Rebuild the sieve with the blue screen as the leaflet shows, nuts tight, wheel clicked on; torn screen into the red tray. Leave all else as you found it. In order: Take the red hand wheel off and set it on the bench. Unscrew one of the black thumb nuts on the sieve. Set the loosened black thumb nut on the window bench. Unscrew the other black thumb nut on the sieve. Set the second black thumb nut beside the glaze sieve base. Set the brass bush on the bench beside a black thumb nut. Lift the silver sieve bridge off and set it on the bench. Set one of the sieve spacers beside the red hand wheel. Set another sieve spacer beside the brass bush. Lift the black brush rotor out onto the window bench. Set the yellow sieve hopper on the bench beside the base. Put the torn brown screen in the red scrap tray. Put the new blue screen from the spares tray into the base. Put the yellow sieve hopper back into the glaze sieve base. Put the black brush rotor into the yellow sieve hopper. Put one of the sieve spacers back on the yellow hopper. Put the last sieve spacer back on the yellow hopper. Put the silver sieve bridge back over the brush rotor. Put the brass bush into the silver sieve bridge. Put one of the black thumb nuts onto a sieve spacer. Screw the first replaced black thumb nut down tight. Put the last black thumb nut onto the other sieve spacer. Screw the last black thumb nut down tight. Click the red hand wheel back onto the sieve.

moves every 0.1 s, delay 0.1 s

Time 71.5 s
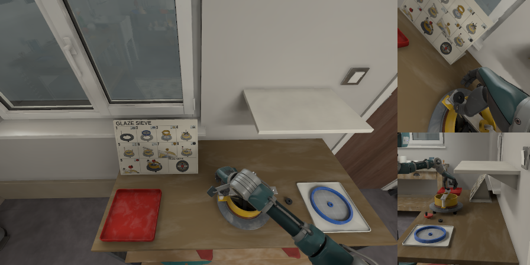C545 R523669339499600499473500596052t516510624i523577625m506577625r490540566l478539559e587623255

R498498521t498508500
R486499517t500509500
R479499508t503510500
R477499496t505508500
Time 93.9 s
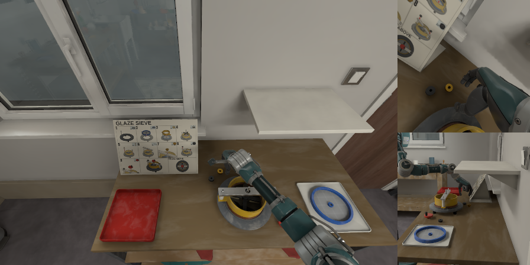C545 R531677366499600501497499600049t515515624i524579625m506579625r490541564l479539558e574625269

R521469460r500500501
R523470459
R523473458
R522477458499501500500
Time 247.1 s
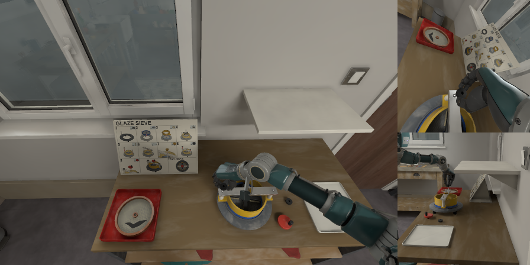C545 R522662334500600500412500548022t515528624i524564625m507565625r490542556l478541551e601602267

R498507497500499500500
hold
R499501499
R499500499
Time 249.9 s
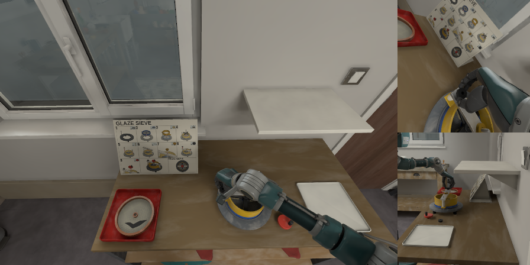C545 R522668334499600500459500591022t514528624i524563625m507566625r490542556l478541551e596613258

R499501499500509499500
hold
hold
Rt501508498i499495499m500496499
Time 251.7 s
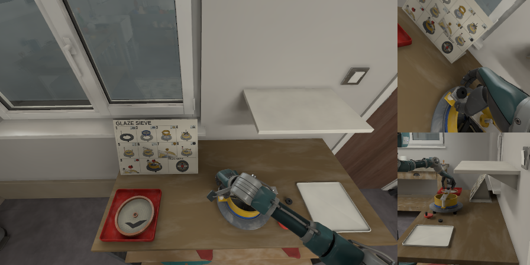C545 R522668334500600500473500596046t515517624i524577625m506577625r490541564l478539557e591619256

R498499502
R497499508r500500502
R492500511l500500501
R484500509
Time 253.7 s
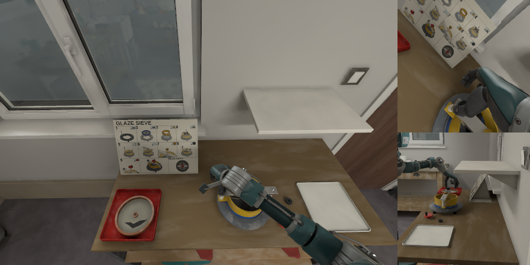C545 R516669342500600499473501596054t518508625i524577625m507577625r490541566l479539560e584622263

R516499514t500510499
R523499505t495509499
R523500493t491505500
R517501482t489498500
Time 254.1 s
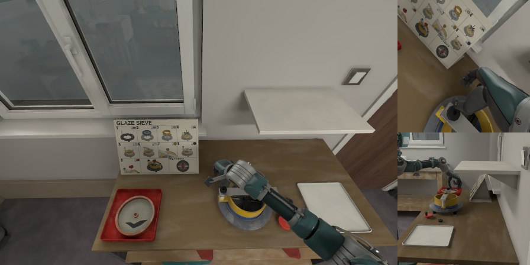C545 R523668345500600500473500596036t521526623i524577625m507577625r490541566l479539560e588620262

R505502476t491492501
R492502477t495487502
R482501484t500487502
R476501493t504490501
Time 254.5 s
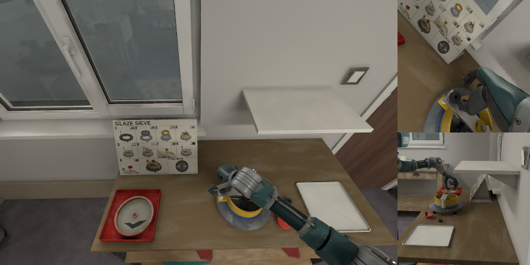C545 R521669338501600500473500596046t507516624i524577625m507577625r490541566l479539560e588620258

R478500505t507495501
R484499515t508500501
R495499520t507505500
R507499520t503508500
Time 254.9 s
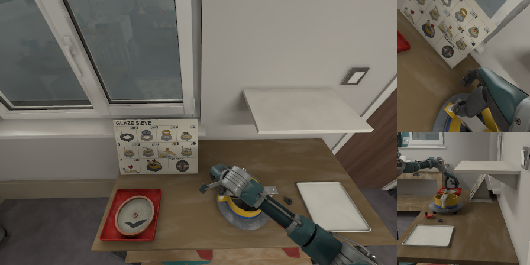C545 R516669341500600499473501596056t515506625i524577625m507577625r490541566l479539560e584623261

R516499514t500511499
R523499505t495510499
R523500494t491507500
R518501483t488500500
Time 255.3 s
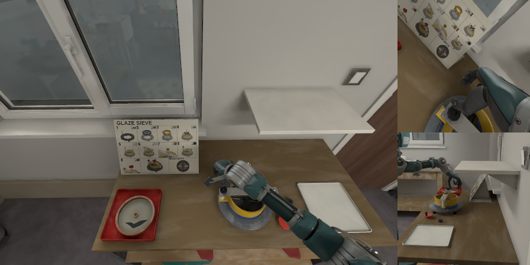C545 R521668345500600500473500596039t524523623i524577625m507577625r490541566l479539560e586621262

R509502480t489493501
R502502485t492487502
Rt497486502
Rt500491501
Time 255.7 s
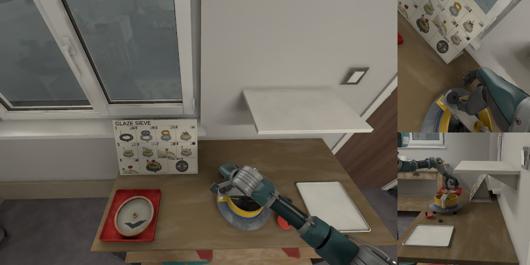C545 R524669340500600500473500596045t510517624i524577625m507577625r490541566l479539560e590619258

Rt504498500
Rt505501500
hold
R496499495t504503500
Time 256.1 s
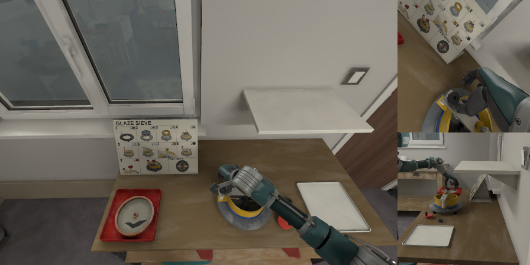C545 R524669340500600500473501596048t513514624i524577625m507577625r490541566l479539560e590619258

R489498489
R482498489
R477498495t504503500
R478498506t505504500
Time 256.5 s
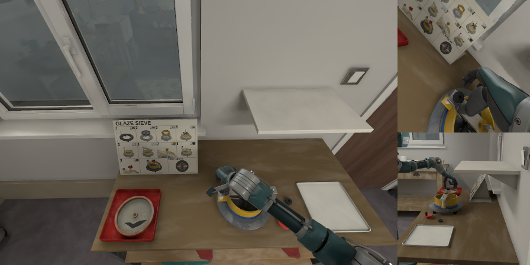C545 R519669337500600499472501596050t513513624i524577625m507577625r490541566l479539560e587622258

R484499516t505506500e487503516
R496499521t502507499
R507499520
R516499512t498503499
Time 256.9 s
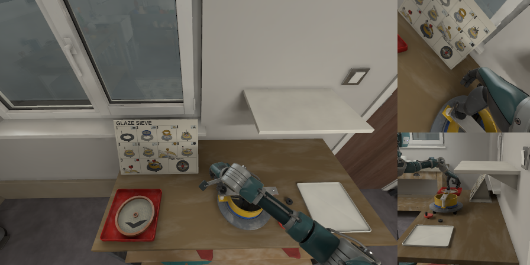C545 R516669343501600499473501596044t519518624i524577625m507577625r490541566l479539560e584622262

R520499501t497501500
R518500491t497498501
R512501482t496494501
R502501478t497490501
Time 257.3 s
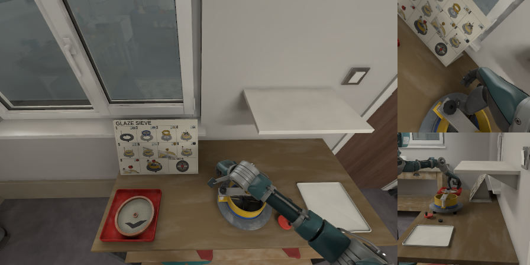C545 R524668343501600500473500596037t515526623i524577625m507577625r490541566l479539560e589619260

R491501477t499488501
R482501484t502488501
R475500493t505492501
R477499505t506497501
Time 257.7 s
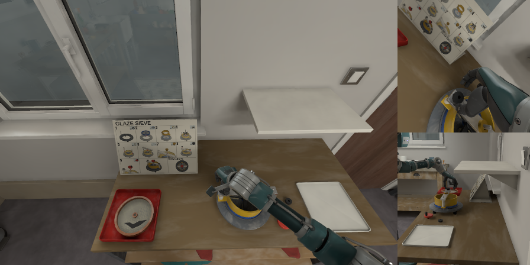C545 R520669337500600500473500596050t512512624i524577625m507577625r490541566l479539560e588620258

R485499515t504502501
R496500519t503504500
R507500519t501506500
R516499513t498508500
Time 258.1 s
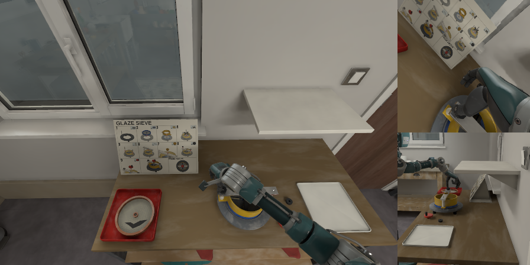C545 R516669344500600499473501596053t522510625i524577625m507577625r490541566l479539560e583622263

R522499504t493508500
R522500493t490504499
R516501482t488498499
R505502476t491493500
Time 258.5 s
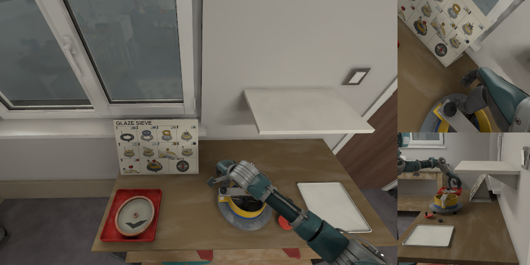C545 R524668343500600500473500596036t515526623i524577625m507577625r490541566l479539560e588620259

R492501476t495489501
R482501483t499490501
R476500494t503493501e489507505
R478500505t506496501e487506511
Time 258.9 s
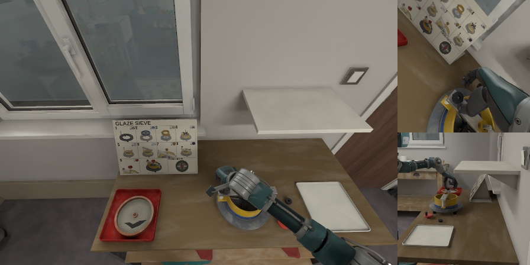C545 R520669338501600500473500596049t507514624i524577625m507577625r490541566l479539560e588621257

R484499515t509502501e487504515
R494499519t508508501e491500513
R506499520t505512500e499496510
R516499515t500514499e508493504
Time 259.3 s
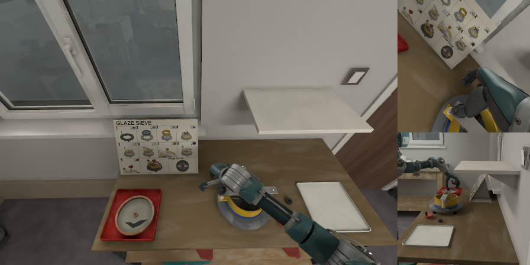C545 R516669344500600499473501596055t521507625i524577625m507577625r490541566l479539560e584622263

R523499505t495514499
R523500494t491510499
R516501482t489502500
R504501477t493496501
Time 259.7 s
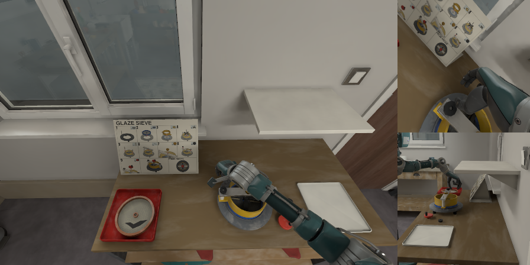C545 R524669343500600500473500596035t516527623i524577625m507577625r490541566l479539560e589619260

R491500477t495492501
R488500480t499490501
R491501481t503487502
R496501483t509488502
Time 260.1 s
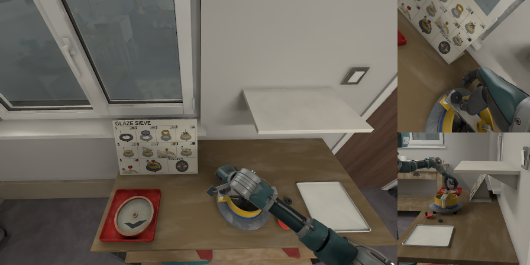C545 R522669336501600500473500596044t507519623i524577625m507577625r490541566l479539560e589620256

R499500490t509493501
R501500496t504500500
R500500498t501502500
Rt500503500
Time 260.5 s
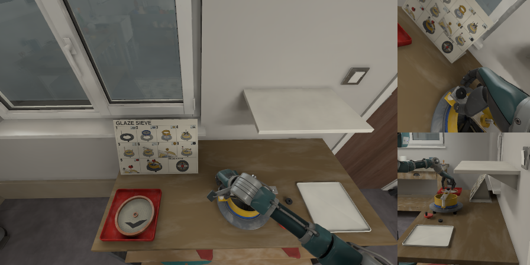C545 R522669334500600500473500596049t515514624i524577625m507577625r490541566l479539560e590620255

R499499498
hold
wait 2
R500483499t500503500i500499500m500499500
R504468499t500507499i500497499m499497499r500500498l500501499
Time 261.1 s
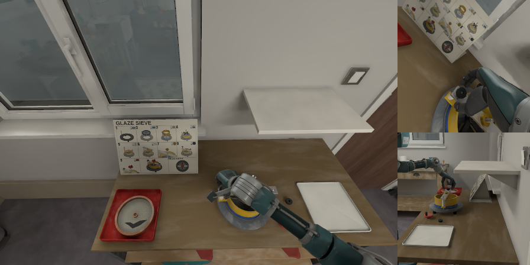C545 R522669333500600499473501596046t515516624i524577625m507577625r490541566l479539560e591620255

R520467500500498500500t500502500i500499500m500499500r500499500l500501500
R539480500t500499500
R553493500500497500500r500500501l500500501
R557502500
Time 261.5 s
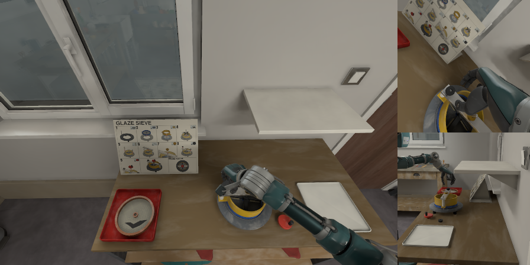C545 R533658334500600500471501596042t515519624i524576625m507576625r490540566l478540559e602609252

R559507500500497500500
R558508501
R558507501500498500500
R558508500500498500500
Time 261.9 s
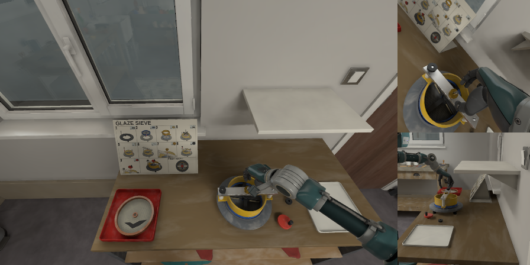C545 R553660334500600500467500595044t515518624i524576625m507576625r490540566l478539560e611597247

R559508500500497500500
R558509500
R555514500500498500500
R551522500500498500500
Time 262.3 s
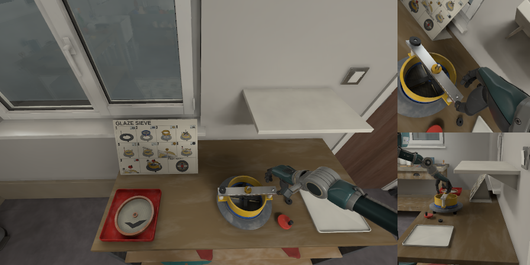C545 R580664335500600500464500593044t515518624i524576625m507576625r490540566l478539560e618581244

R544533500500497500500
R538541500
R532547500501497499500
R526548500501497499500
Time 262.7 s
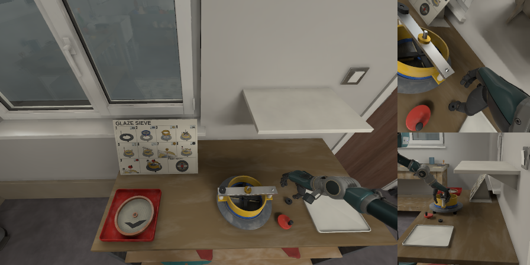C545 R596676335499600499461500592044t515518624i524576625m507576625r490540566l478539560e617585245

R515538499
R505524499
R500510499500499499500
R499504499
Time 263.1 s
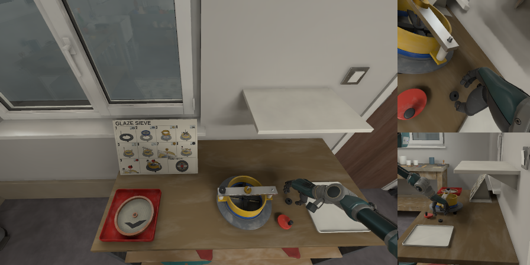C545 R604693335500600500459500591044t515518624i524576625m507576625r490540566l478539560e609600246

hold
R499500499
hold
hold
R499506499t500505500i500495500m500495500
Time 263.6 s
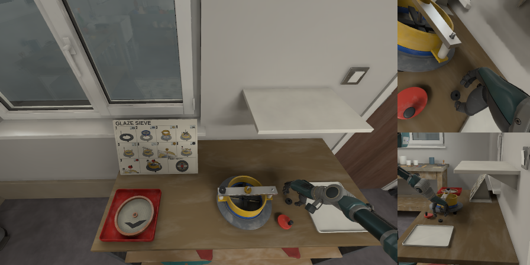C545 R604694335500600500459500591044t515518624i524576625m507576625r490540566l478539560e609600247

R498513499
R498517499t500505500i500495500m500495500
R498516499t500504500i500495500m500495500
R499511499t500504500i500496500m500495500
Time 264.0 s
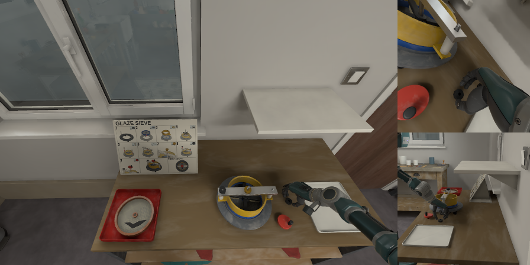C545 R603700335500600499458501591032t515523624i524570625m507570625r490540566l478539560e606605248

R499505499t500504500i500495500m500495500
Rt500504500i500495500m500495500
R499500499t500504500i500495500m500495500
Rt500501500i500499500m500499500
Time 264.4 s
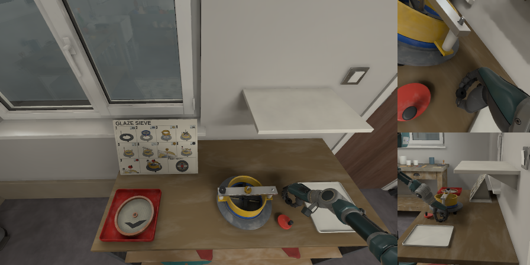C545 R603701335500600500459500591025t515526625i524566625m507565625r490540566l478539560e605606248

Rt500506498i499498499m499498499r500500499l501500499
Rt501512497i499496499m499496498r500500497l501500497
Rt501515496i499494498m500494497
Rr500500497
R499494499i499493498m500493498r500500497l501500498
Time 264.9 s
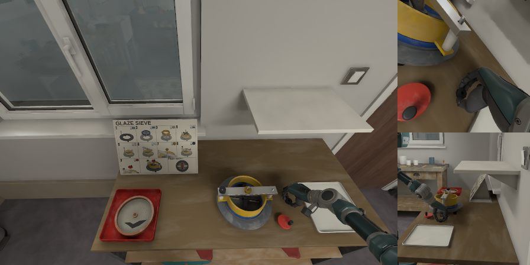C545 R604702335500600500459501591023t516527624i524565625m506565625r490540564l479540557e605607248

R498485499l501500498e509487498
R497471499500499500500r500500497l500500498
R493459499500496500500r500500497l500500498
R487454498500493500500
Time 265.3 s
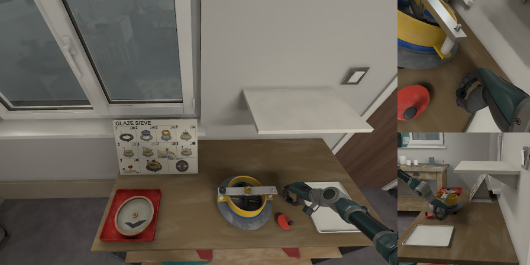C545 R603694335500600500458500591022t516527624i524565625m506564625r490540561l479540555e610598246

R479454498500492500500r500501497l500501498
R474456498500493500500
R471457499500493500500
R470459499500493501500r499501499l500501498
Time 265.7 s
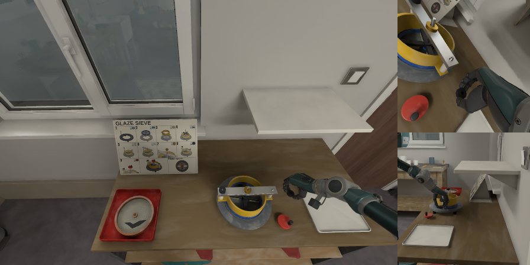C545 R595676335501600500449501586022t516527624i524565625m506564625r490541558l479541553e616585245

R468460499500493501500
R465465499500492500500
R461472499500491500500t500514496r500501499
R466486499499492500500
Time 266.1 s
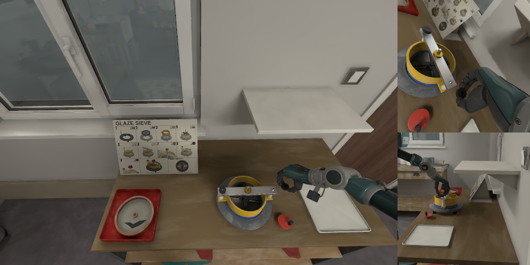C545 R582661335501600500440500580022t516527624i524565625m506564625r490542557l478541551e618579246

R479501498499494501500
R492510498500496501500
R498508499
R499503499
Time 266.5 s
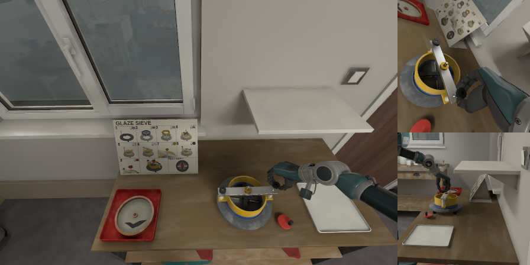C545 R575662335500600500434500575022t515528624i524565625m506565625r490542556l478541551e617583246

hold
hold
R499504500
R500507500
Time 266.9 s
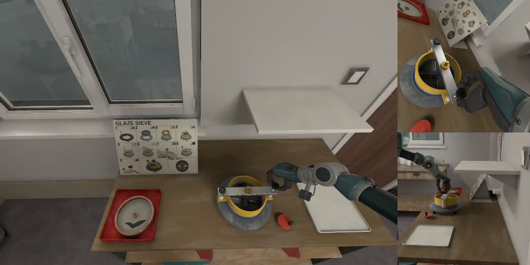C545 R575662335500600500434500575022t515528624i524565625m506565625r490542556l478541551e617583247

R500507500
R499503499
R498501499
R499500499
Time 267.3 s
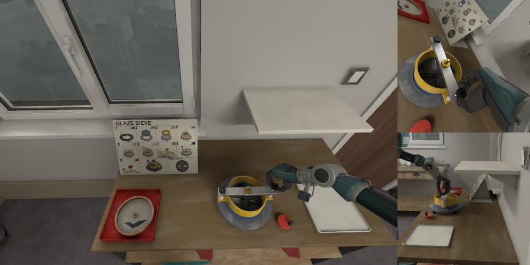C545 R575665335500600500434500575022t515528624i524565625m506565625r490542556l478541551e616585247

R499500499
hold
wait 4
R498501498
R498503498
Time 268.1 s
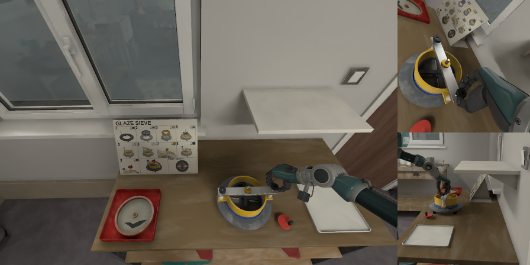C545 R575665335500600500434500575022t515528624i524565625m506565625r490542556l478541551e616585247

R498505498
R499505499
R499505499
R499505499
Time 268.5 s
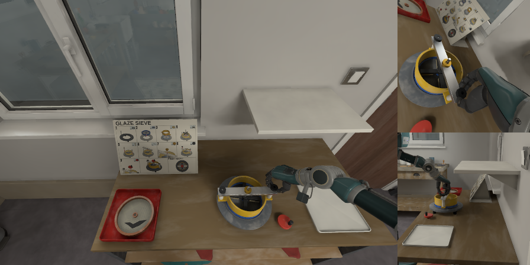C545 R575667335500600500434500575022t515528624i524565625m506565625r490542556l478541551e616586247

R499505499
hold
R499499499
hold
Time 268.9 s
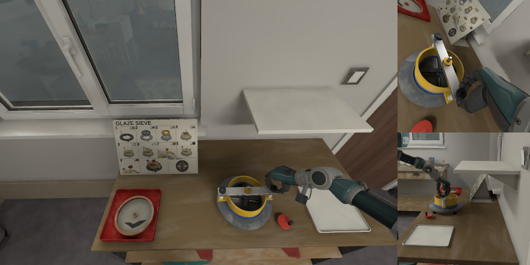C545 R575668335500600500434500575022t515527624i524564625m506564625r490542556l478541551e616587247

hold
hold
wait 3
R499500499500514499500
R500501498501527496500
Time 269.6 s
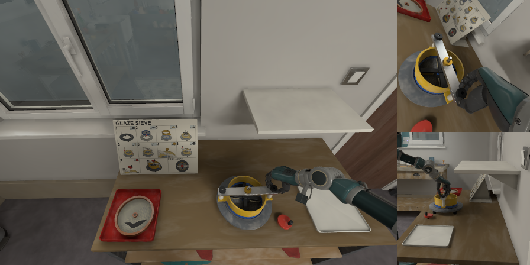C545 R575668335500600500434500575022t515527624i524564625m506564625r490542556l478541551e616587247

R500501498502538495500
R498500498500549500500
R498500499500553504500t501513497m500492496r500501500
R499500499501537503500
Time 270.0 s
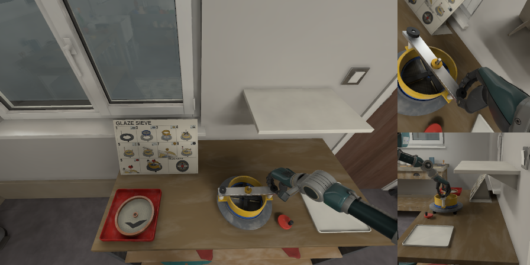C545 R576668335503600499474501597022t514528624i524565625m506565625r490542556l478541551e616589243

R499499499
R499500499500503499500
hold
hold
